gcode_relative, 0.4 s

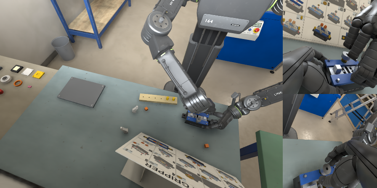R 487 -2 69, 0 0 -100, -67 75 0, 30, tips 13 18 105, 20 60 106, 5 61 105, -8 33 55, -18 33 50. L 511 34 29, -1 -85 -53, -100 1 0, 35, tips 12 -7 105, 13 -72 106, 5 -37 53, -8 -36 47, -19 -35 43. Base. Camera 855 -162 677, -52 -17 -84, -30 95 -1

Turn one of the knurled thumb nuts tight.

T1 G91 G1 X0.2 Y-0.1 Z-1.1 A0.0 B0.0 C0.0 S22.2
T1 M100 (thumb) 0.1 7.1 0.0
T1 M100 (index) -0.1 -6.6 -0.1
T1 M100 (middle) 0.0 -4.5 0.1
T2 G91 G1 X0.0 Y0.0 Z0.0 A0.0 B0.0 C0.0 S20.4
